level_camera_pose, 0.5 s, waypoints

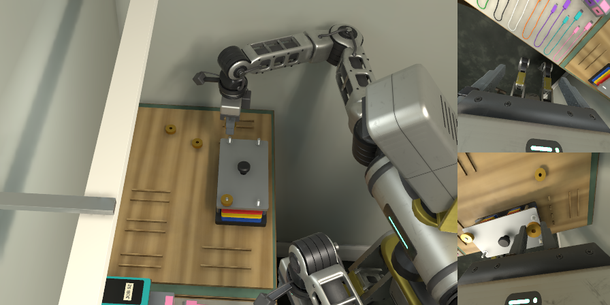R 50 1134 1052, 1 100 0, 10 0 100, 27. L 164 1028 487, 0 100 0, -31 0 95, 110. Base. Camera 2103, 3 76 65, 100 -4 0
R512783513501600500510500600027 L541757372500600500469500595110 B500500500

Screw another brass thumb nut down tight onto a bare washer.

R513791513500600500510500600001
